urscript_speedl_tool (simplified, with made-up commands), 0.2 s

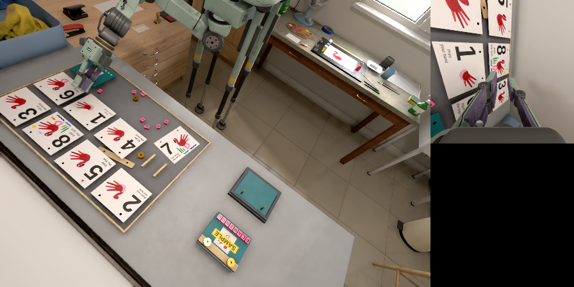R -328 607 586, -43 67 -60, -39 -74 -55, 21. Base. Camera 1554, 21 80 55, 97 -26 0

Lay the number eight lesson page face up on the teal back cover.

speedl(in_tool([0.000, 0.000, 0.000, 0.01, 0.01, -0.02]), a=5)
rq_move(211)
set_base([0.000, 0.000, 0.00])
